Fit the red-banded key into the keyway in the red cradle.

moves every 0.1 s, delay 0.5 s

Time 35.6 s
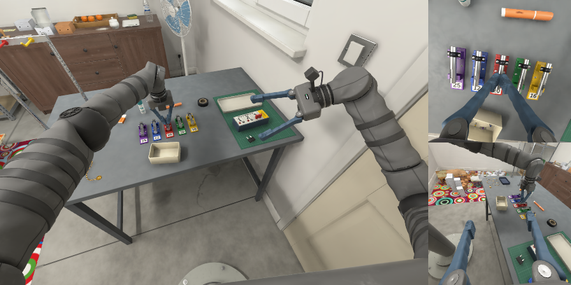C549 R530590353411545505491472596124e620599283 L441644406496599514595500532000e427567316

hold
hold
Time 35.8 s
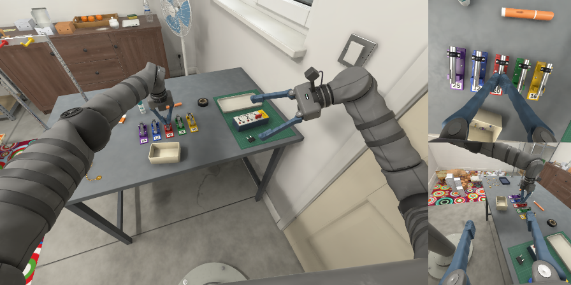C549 R530590353411545505491472596124e620599283 L441645406496599514595500532000e427568316

L500502500500500500508
hold
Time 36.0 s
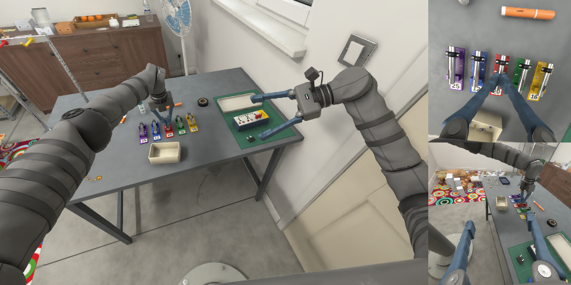C549 R530590353411545505491472596124e620599283 L441645406496599514595500532000e427568316

hold
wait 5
L500495500
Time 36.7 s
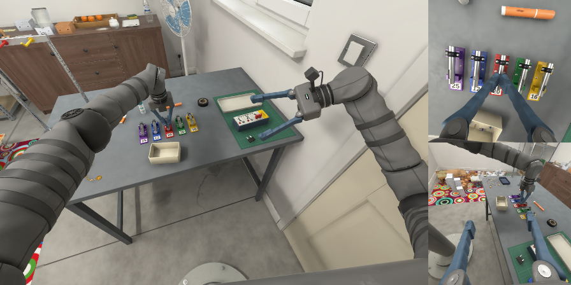C549 R530590353411545505491472596124e620599283 L441645406496599514595499532000e427568316

L500486499502500500500
L501473496504500499500
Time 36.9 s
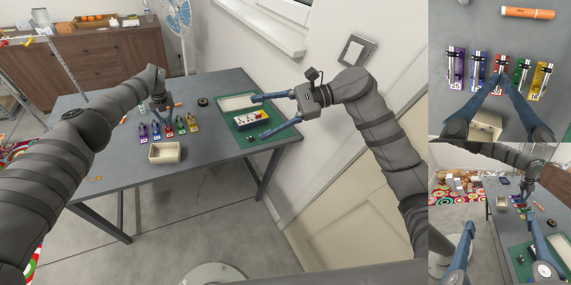C549 R530590353411545505491472596124e620599283 L441646406496599514595500532014e427568316

L502463490507501498500
L505458483508501498500
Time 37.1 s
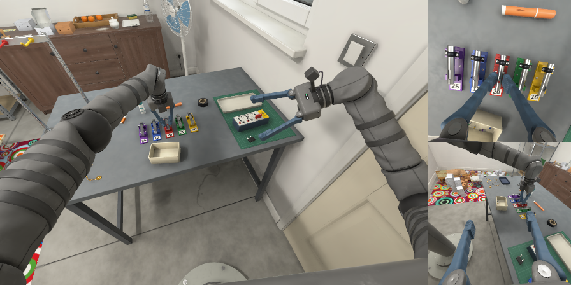C549 R530590353411545505491472596124e620599283 L441646406496599514595500532014e427568316

L508458475509501497500
L510462472509501497500
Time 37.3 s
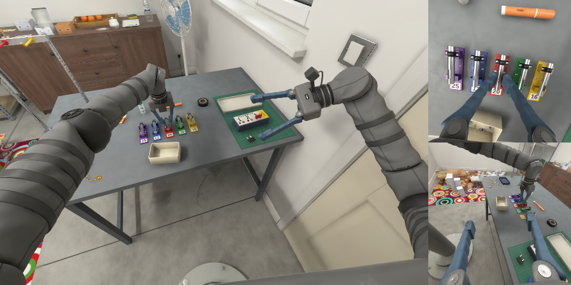C549 R530590353411545505491473596124e620599283 L441644406496599515595499531014e425567316

L509467474508501497500
L507476480506501498500
